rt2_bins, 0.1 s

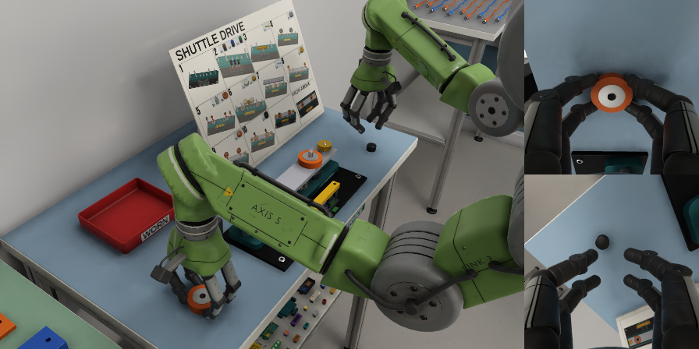R 440 -323 947, 0 1 -100, 54 84 1, 29, tips 18 -23 146, 18 22 146, -18 23 146, -18 -22 146. L 445 250 896, 0 0 -100, 100 0 0, 30, tips 19 23 146, 18 -23 146, -18 -23 147, -18 24 146. Base. Camera 75 637 1530, 45 -67 -59, -82 -57 2

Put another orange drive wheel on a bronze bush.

0 128 127 125 128 128 130 189 128 128 128 128 128 128 128 128 128 128 128 128 128 128 128 128 128 128 224 128 128 128 128 128 128 128 128 128 128 128 128 128 128 128
